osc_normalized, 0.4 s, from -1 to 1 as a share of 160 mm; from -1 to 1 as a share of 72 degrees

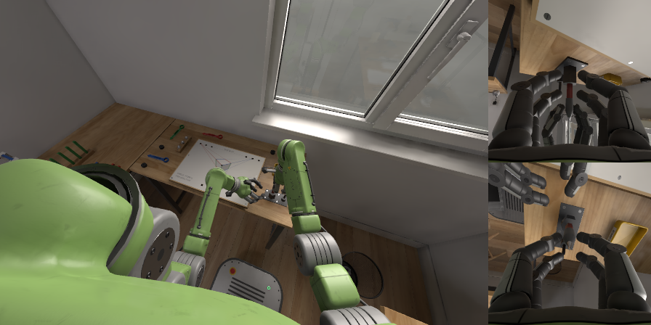R 504 11 114, 0 0 -100, 96 26 0, 21, tips 18 -19 147, 18 19 147, -18 18 147, -18 -18 147. L 459 93 75, 36 -61 -71, 86 51 0, 24, tips 18 20 146, 18 -20 146, -18 -20 146, -18 20 146. Base. Camera 101 28 804, 55 21 -81, 36 -93 0

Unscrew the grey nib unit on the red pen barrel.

[-0.001, 0.001, -0.029, 0.000, 0.000, 0.000, 1.00, 0.000, 0.095, -0.043, 0.000, -0.130, -0.061, 0.000, -0.133, -0.062, 0.000, 0.133, -0.062, 0.000, 0.000, 0.000, 0.000, 0.000, 0.000, 0.62, 0.000, 0.000, 0.000, 0.000, 0.000, 0.000, 0.000, 0.000, 0.000, 0.000, 0.000, 0.000, 0.000, 0.000, 0.000]
